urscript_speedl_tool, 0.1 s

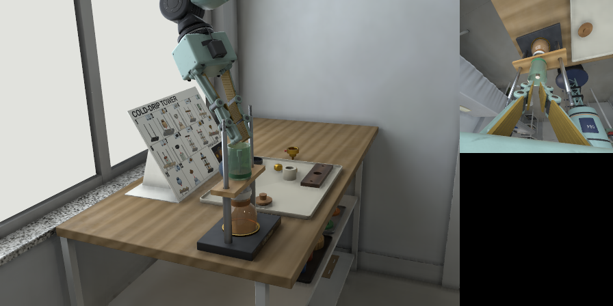R 11 279 1019, 37 82 -44, 76 0 65, 17. Camera 546, -1 31 95, 100 3 0

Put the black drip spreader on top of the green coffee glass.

speedl(in_tool([-0.012, 0.000, -0.019, 0.00, 0.00, 0.00]), a=5)
rq_move(230)
